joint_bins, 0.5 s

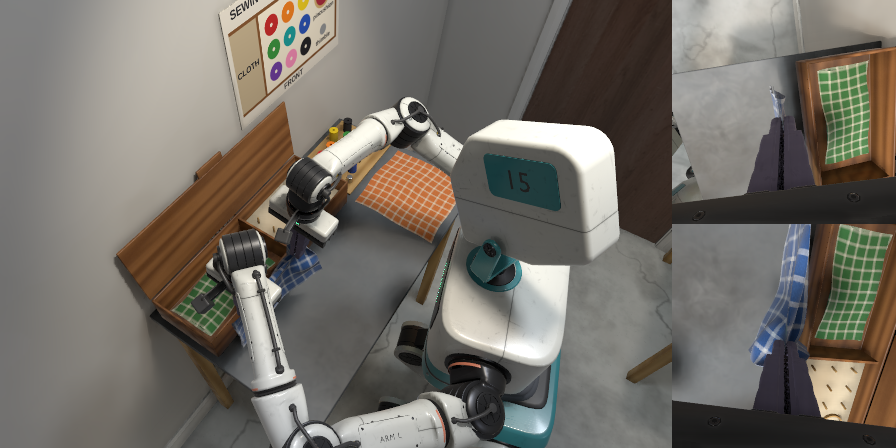R joints 122 2 -88 70 -69 102 -6, 455 33 233, 15 -4 -99, 96 -23 16, 2. L joints 117 38 -85 86 105 -105 -53, 498 197 232, 15 -4 -99, 96 -24 16, 2. Torso joints 205. Base. Camera 202 528 1107, 19 -55 -81, -94 -34 1

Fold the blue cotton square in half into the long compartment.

125 125 120 107 112 124 105 10 125 113 122 102 115 143 114 7 128 128 128 128
